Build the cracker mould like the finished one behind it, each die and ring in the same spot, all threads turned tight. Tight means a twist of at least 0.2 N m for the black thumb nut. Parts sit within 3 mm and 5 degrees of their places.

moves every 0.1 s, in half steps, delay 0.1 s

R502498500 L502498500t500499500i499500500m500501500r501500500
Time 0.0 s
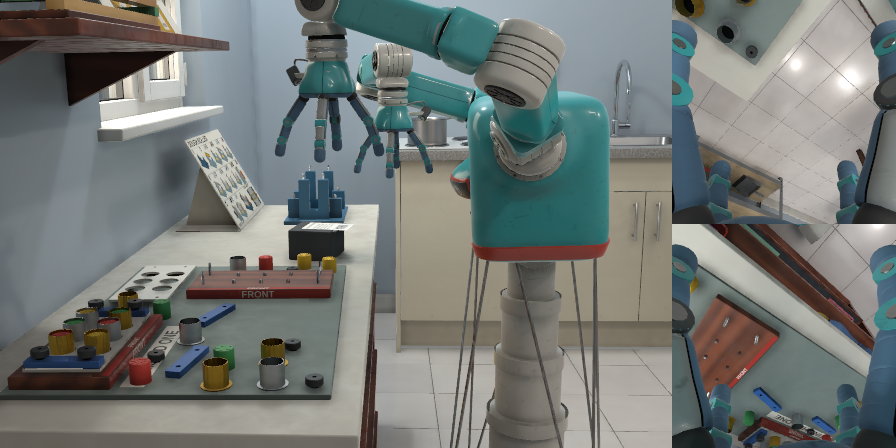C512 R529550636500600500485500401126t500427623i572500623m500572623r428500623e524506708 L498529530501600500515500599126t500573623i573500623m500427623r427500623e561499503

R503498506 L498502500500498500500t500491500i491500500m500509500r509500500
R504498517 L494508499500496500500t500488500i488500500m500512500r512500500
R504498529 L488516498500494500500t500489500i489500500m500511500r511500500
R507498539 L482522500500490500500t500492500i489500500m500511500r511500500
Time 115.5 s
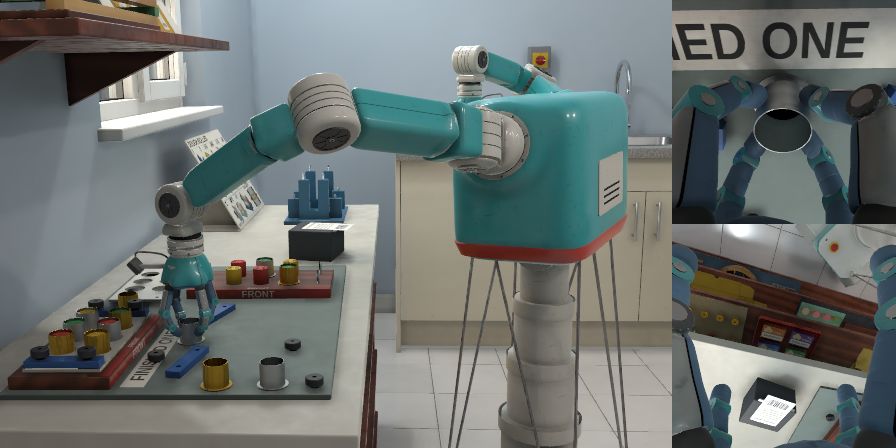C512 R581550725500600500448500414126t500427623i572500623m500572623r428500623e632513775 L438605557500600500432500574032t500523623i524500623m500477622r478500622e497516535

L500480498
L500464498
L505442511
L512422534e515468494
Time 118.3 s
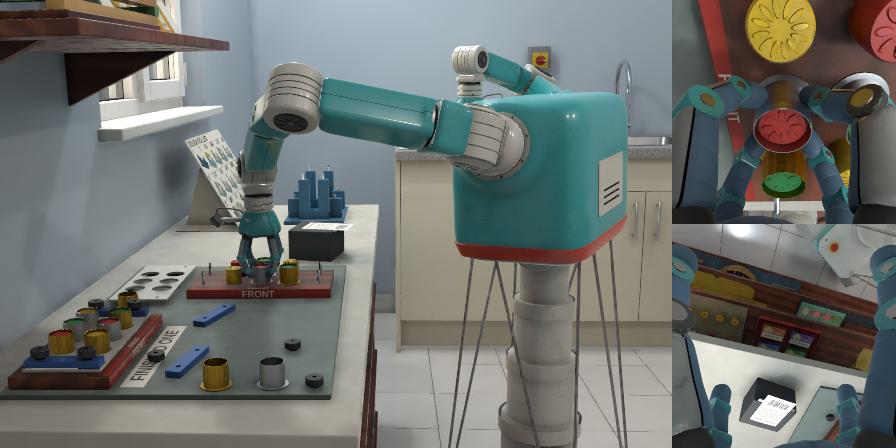C512 R581550726500600499448500414126t500427623i572500623m500572623r428500623e632514775 L460601628500600500432500574032t500522622i524500623m500477622r478500622e484511570

hold
Lt500494497i490500496m501509496r508500497
Lt500499500i500500501m500501500r501500500
Lt500501500i501500500m500499500r499500500
Lt500503500i503500500m500497500r498500500
Lt500504500i504500500m500497500r497500500
Lt500507500i507500500m500493500r493500500
Li505500500r493500500
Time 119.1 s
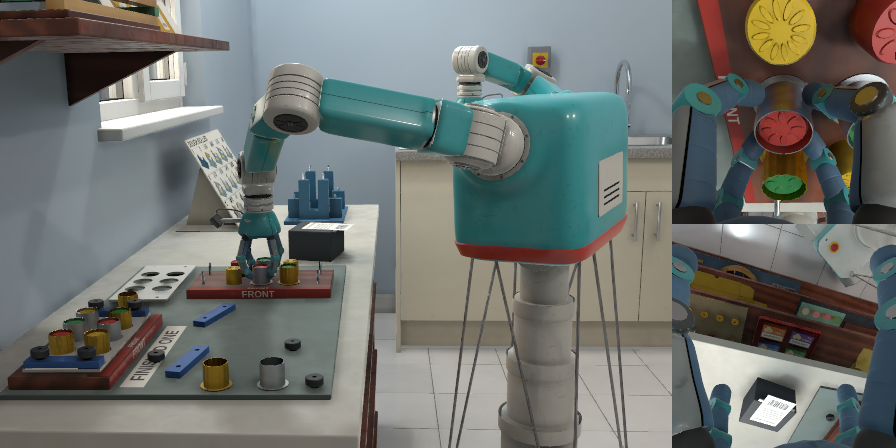C512 R581550726500600499448500414126t500427623i572500623m500572623r428500623e632514775 L460601628500600500432500574042t500528623i528500623m500473622r474500623e484512570

hold
hold
Li501500500
L502486498
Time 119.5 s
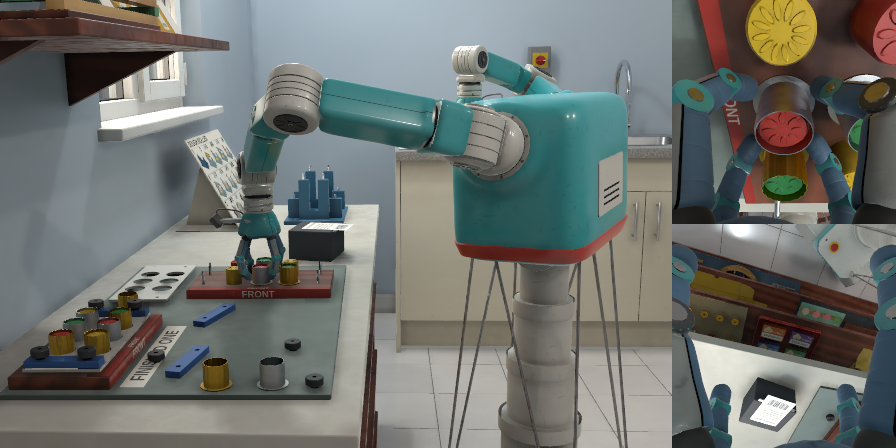C512 R581550726500600499448500414126t500427623i572500623m500572623r428500623e632514775 L460601628500600500432500574050t500532623i532500623m500468623r469500623e484512570

L503464494
L500452472
L498452433
L499466399e531476413
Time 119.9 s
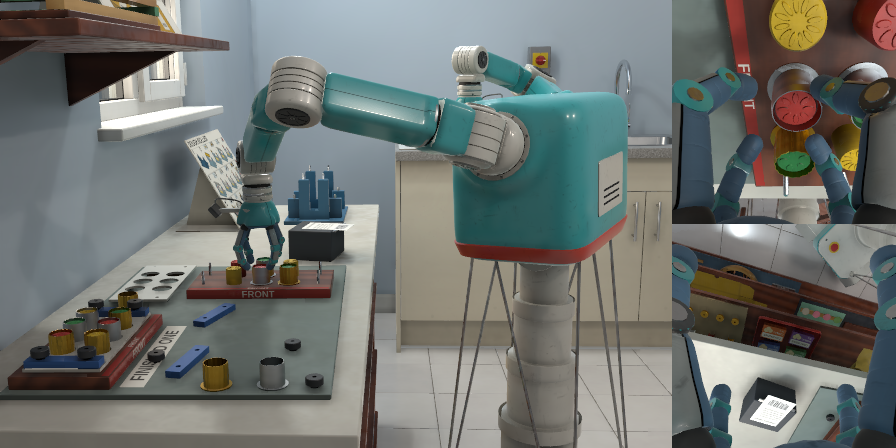C512 R581550726500600499448500414126t500427623i572500623m500572623r428500623e632514775 L460593621500600500432500574050t500532623i532500623m500468623r468500623e486507562

L497482381
L498494377
L498498373
L498498373
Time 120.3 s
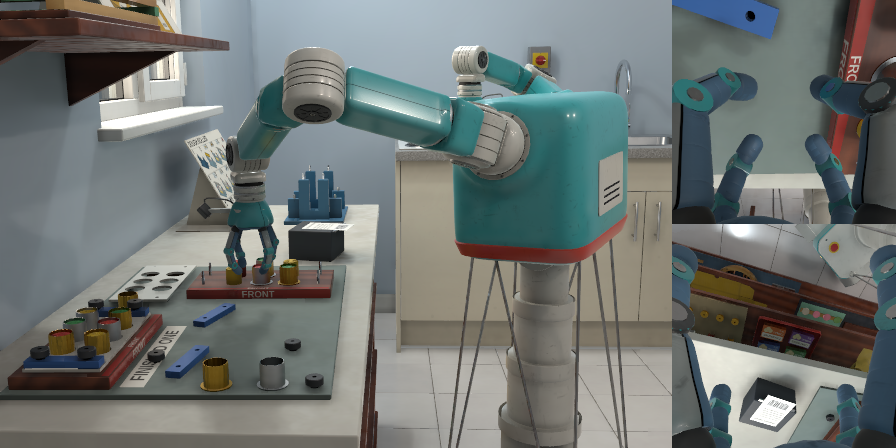C512 R581550725500600499448500414126t500427623i572500623m500572623r428500623e632513775 L459591592500600501432500574050t500532623i532500623m500468623r468500623e496506541

L498498375
L498498375
L498498375
L498498375
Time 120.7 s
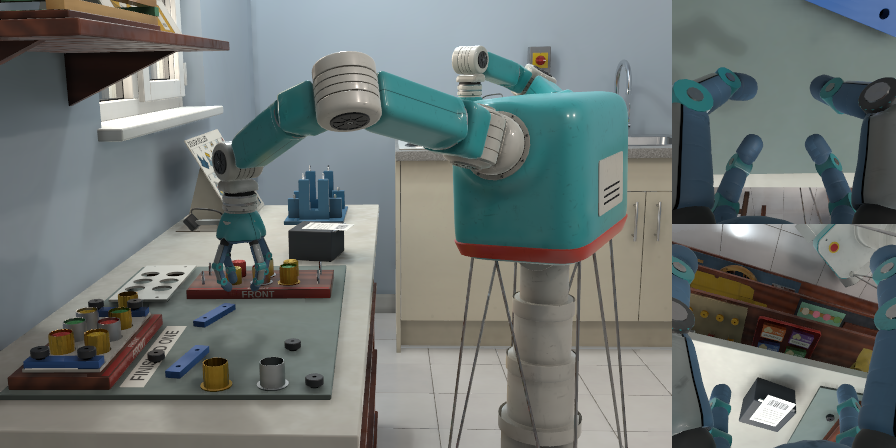C512 R581550725500600499448500414126t500427623i572500623m500572623r428500623e632513775 L459591568500600501432500574050t500532623i532500623m500468623r468500623e509508525

L498496375
L498496375
L496498372
L496498374
